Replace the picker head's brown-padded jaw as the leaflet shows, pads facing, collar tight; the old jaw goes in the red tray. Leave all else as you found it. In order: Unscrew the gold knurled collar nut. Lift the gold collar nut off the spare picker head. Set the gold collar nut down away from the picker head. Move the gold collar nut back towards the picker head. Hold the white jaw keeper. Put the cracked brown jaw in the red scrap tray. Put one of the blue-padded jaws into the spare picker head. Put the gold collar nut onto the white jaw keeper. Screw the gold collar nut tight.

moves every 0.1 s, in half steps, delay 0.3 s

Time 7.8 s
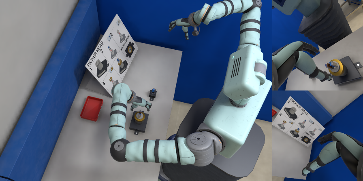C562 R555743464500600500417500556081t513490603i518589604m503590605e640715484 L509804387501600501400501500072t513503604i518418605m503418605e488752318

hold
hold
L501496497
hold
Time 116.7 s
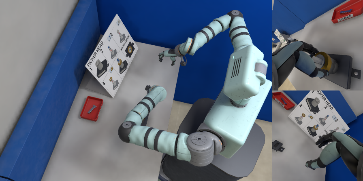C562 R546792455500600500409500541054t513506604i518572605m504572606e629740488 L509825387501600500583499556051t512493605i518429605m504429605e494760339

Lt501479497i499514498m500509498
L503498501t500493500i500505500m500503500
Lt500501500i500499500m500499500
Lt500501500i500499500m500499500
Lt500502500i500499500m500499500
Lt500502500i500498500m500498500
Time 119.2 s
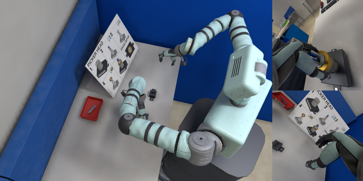C562 R546792455500600500409500541054t513506604i518572605m504572606e629740488 L509825387499600500457500590064t512499605i518422605m504422605e495752345

L501496496502394499500
L501498496502394499500e484500414
L501500496502394499500
L501498496500394500500
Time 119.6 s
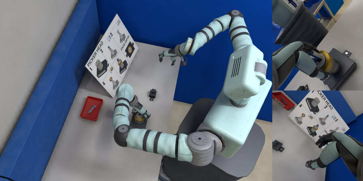C562 R546792455500600500409500541054t513506604i518572605m504572606e629740488 L509825388500600499405500530064t512499605i518422605m504422605e490754333

L501498496503394501500
L501498497503394501500e497472433
L501498497503406501500
L503496497503420501500
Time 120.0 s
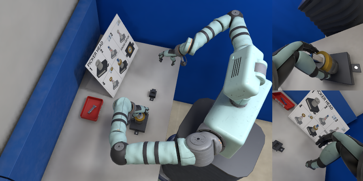C562 R546792455500600500409500541054t513506604i518572605m504572606e629740488 L509825387500600498413499451064t512499605i518422605m504422605e488753315

L508496497502424499500e508514463
L510496498502418499500e525576444
L504498499503408501500e536598451
L499496498501400504500
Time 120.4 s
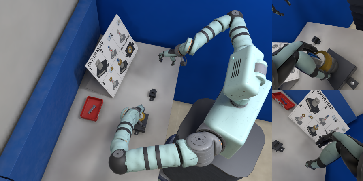C562 R546792455500600500409500541054t513506604i518572605m504572606e629740488 L508825387500600499463499407064t512499605i518422605m504422605e487746305

L499496498501394504500
L500496500501392504500
L501496502501390504500
L502496499499390504500
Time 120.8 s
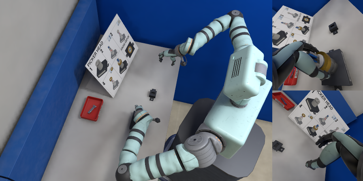C562 R546792455500600500409500541054t513506604i518572605m504572606e629740488 L509825387502600499533498406064t512499605i518422605m504422605e493763296

L502496499499394504500
L502496499498412505500
L504496499497434503500e606590558
L503498497497462503500
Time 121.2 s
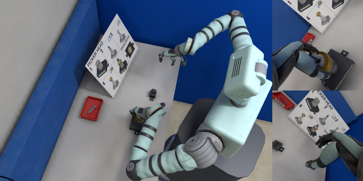C562 R546792455500600500409500541054t513506604i518572605m504572606e629740488 L509825387502600501592499460064t512499605i518422605m504422605e503783305

hold
L501498496499498503500
hold
Lt500499500i500502500m500502500
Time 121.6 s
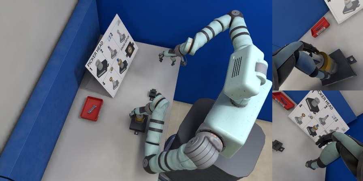C562 R546792455500600500409500541054t513506604i518572605m504572606e629740488 L509825387501600500600499501064t512499605i518422605m504422605e522801316

Lt500493500i500505500m500505500e507504502
L502498499t500491500
Lt500496500i500505500m500505500
Lt500502500i500505500m500505500
